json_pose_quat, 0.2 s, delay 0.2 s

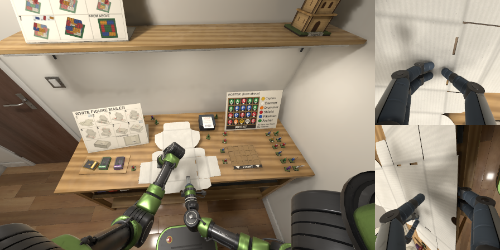R 380 -40 12, 62 0 -79, -79 0 -62, 49, tips 0 -34 145, 12 33 147, -12 32 146. L 497 88 20, 6 1 -100, -1 100 1, 14, tips 0 17 145, 12 -15 146, -12 -15 146. Base. Head -5 50. Camera 107 -8 895, 64 -6 -76, -10 -100 0
{"right": {"position": [0.380, -0.040, 0.012], "rotation": [0.230, -0.670, 0.667, -0.231], "gripper": 0.049, "thumb": [0.000, -0.034, 0.145], "index": [0.012, 0.033, 0.147], "middle": [-0.012, 0.032, 0.146]}, "left": {"position": [0.497, 0.088, 0.020], "rotation": [0.032, -0.004, 0.999, 0.003], "gripper": 0.014, "thumb": [0.000, 0.017, 0.145], "index": [0.012, -0.015, 0.146], "middle": [-0.012, -0.015, 0.146]}, "base": [0.000, 0.000, 0.000], "head": [-0.096, 0.869]}

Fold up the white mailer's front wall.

{"right": {"position": [0.377, -0.040, 0.023], "thumb": [0.000, -0.033, 0.145], "index": [0.012, 0.033, 0.146]}, "left": {"position": [0.494, 0.089, 0.009], "rotation": [0.028, -0.004, 1.000, 0.000], "gripper": 0.000, "thumb": [0.000, 0.005, 0.140], "index": [0.012, -0.007, 0.143], "middle": [-0.012, -0.007, 0.143]}}
